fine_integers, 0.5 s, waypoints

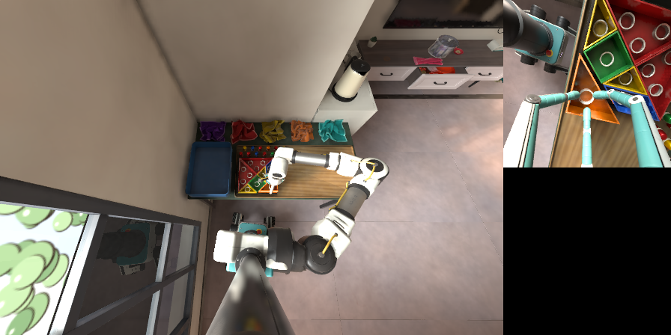R 363 -90 817, 0 0 -100, 99 -15 0, 31, tips 0 -23 199, 18 10 199, -19 11 199. Base. Camera 77 0 1830, 36 4 -93, 11 -99 0
36255,-9039,81656,-23865,-20428,80,3068,0,-2304,19891,1803,978,19894,-1886,1065,19907,0,0,0

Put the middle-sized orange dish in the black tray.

36169,-8569,81654,-23858,-20444,25,10399,0,-4783,20186,5701,3584,20075,-5291,2987,20152,-3,49,3
